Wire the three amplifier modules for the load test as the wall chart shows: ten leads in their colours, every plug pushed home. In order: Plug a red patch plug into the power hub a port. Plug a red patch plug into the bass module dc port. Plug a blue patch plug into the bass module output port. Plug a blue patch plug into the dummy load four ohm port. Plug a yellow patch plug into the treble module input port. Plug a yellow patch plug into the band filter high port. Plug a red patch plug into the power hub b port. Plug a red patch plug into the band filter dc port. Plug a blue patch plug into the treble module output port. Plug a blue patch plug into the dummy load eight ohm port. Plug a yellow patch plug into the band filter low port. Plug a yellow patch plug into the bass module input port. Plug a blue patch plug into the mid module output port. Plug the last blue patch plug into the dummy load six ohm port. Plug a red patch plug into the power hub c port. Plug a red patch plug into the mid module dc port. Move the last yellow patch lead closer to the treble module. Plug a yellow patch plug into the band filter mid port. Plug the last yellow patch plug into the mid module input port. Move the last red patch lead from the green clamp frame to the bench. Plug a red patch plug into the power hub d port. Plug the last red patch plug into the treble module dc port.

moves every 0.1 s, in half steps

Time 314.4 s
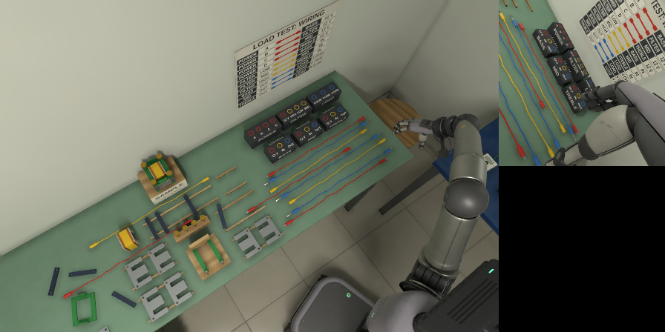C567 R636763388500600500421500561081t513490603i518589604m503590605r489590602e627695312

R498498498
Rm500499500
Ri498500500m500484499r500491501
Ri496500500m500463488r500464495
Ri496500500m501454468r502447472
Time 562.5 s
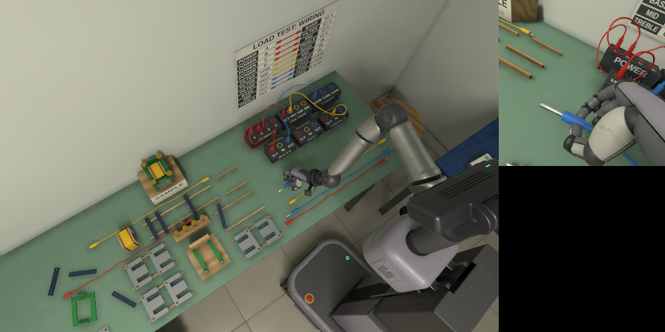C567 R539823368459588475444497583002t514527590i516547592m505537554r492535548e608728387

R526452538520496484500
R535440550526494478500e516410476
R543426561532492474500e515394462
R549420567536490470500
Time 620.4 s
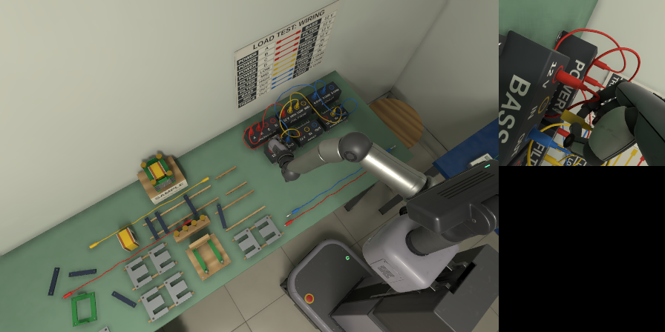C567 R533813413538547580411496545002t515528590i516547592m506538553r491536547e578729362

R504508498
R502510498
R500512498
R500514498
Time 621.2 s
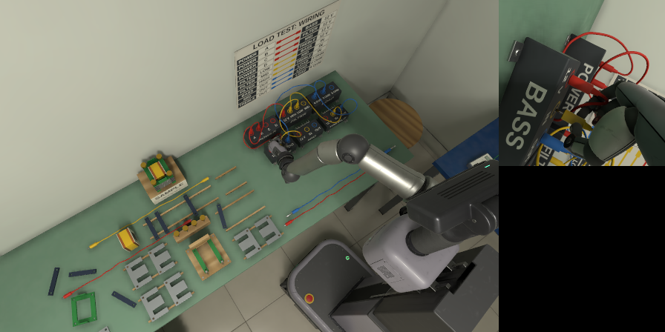C567 R534817413538547580411495545002t514528590i516547592m506538553r491536547e578732362

Rt501506497i501493496
Rt501507497i501492496
Rt501508496i502491495m500500499
Rt501509496i502490495
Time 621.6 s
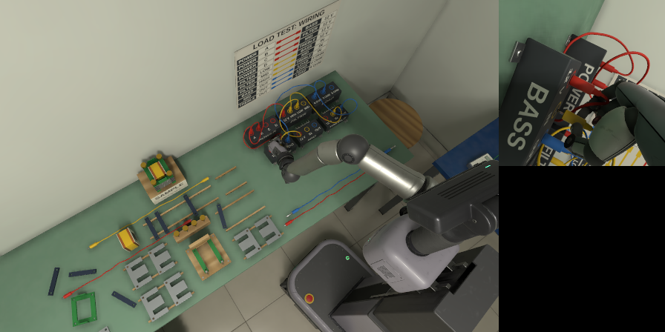C567 R534817413538547580411495545001t514529590i516547592m506538553r491536547e578732362

R500504498500500500500t502512495i503488493
R502504498502500504500t503517491i503483488
R502504496506500508500t503518490i504482488
R500510496508500512500
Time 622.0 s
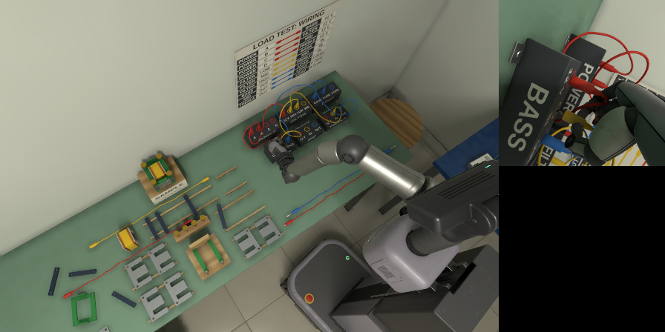C567 R534817413537547580411493545001t514529590i515547592m506538553r491536547e577733362

R498514496508500514500
R500520496508500516500
R504520496508500516500
R506520498508498516500
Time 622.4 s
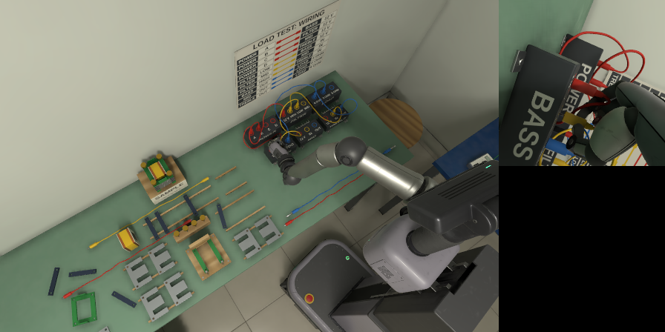C567 R533818413533546582412483545000t512529590i515546592m506538553r491536547e577736362

R506522502506498514500
R502526502
R500526504502500504500
R500526502
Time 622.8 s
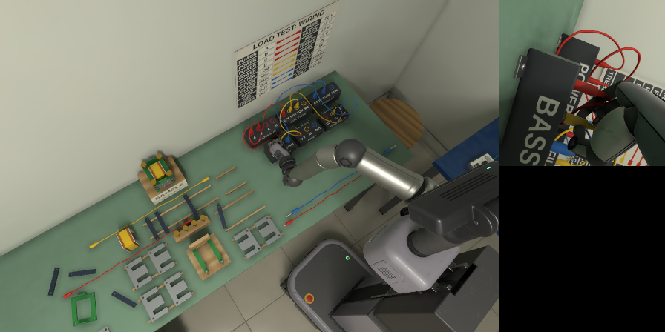C567 R533819413529546584413476543000t510529590i515546592m506538553r491536547e577738362

R502524500
hold
hold
R502506498496500488500
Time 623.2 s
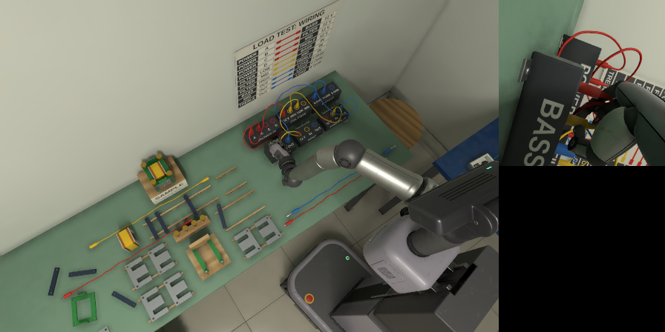C567 R533820413529546584414475544000t510529590i515546592m506538553r491536547e577739362

R502498498490500478500t506513493i503488492m500499502r500499501
R502494500486500470500t505504498i501498497m500498506r501498505
R502494500486498468500t503497500i499506499m500499506
R502494498490498476500t502496500i499508500m499500506r500499505
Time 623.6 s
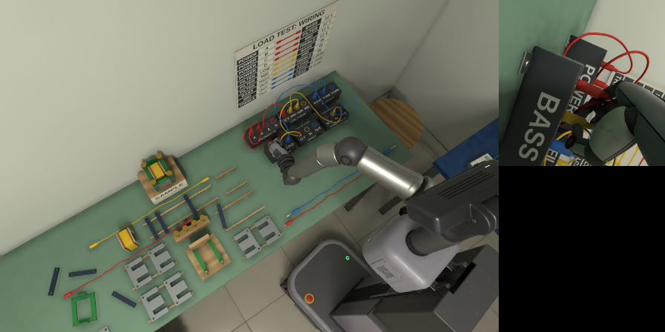C567 R534819413535547581411488545002t513528590i516549591m506536558r492534551e577735362

R500490498t502496500i499507501m499501506r500500504
R500476498498500492500r500500503
R500456498t500499500i500500501m500501504
R500430500i500499500
